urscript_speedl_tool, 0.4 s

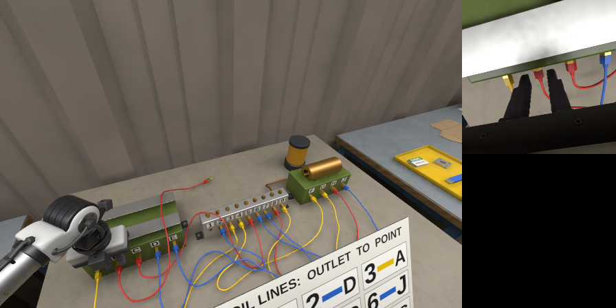R -298 546 258, -4 99 11, 93 0 36, 23. Base. Camera 628, 0 61 79, 100 0 0

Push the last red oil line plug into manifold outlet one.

speedl(in_tool([0.085, 0.073, -0.155, -0.03, -0.04, 0.51]), a=5)
rq_move(202)
set_base([0.000, 0.000, 0.000])
